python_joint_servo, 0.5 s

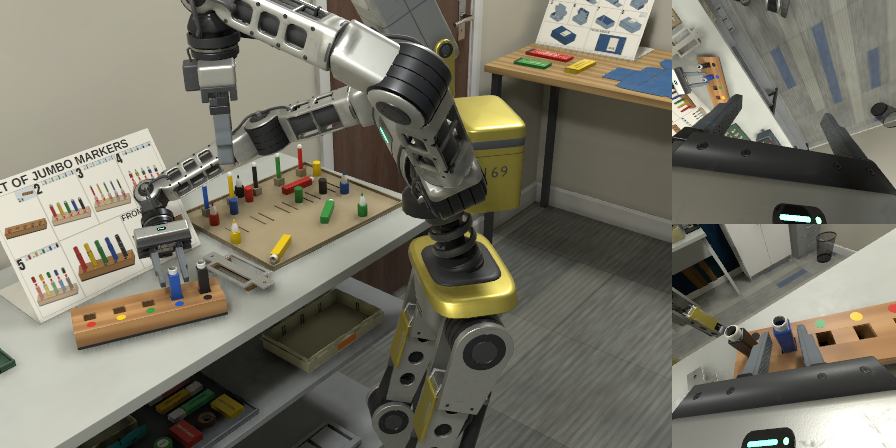R joints 68 25 -90 38 -33 79 -108, 532 -102 84, -20 84 -50, 97 23 0, 36. L joints -23 143 51 80 137 -109 32, 390 259 517, 0 0 -100, 0 100 0, 110. Torso joints 462. Base. Camera 364 1323 935, -10 -88 -47, -99 14 -4
right.servo_j([1.192, 0.428, -1.565, 0.670, -0.583, 1.371, -1.881])
right.gripper.move(0.036)
left.servo_j([-0.393, 2.490, 0.898, 1.393, 2.385, -1.902, 0.564])
left.gripper.move(0.110)
torso.move(0.462)
base.move(0.000, 0.000, 0.000)

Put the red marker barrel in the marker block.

right.servo_j([1.263, 0.775, -1.611, 1.033, -0.668, 1.332, -1.680])
right.gripper.move(0.038)
left.servo_j([-0.393, 2.489, 0.897, 1.394, 2.384, -1.902, 0.564])
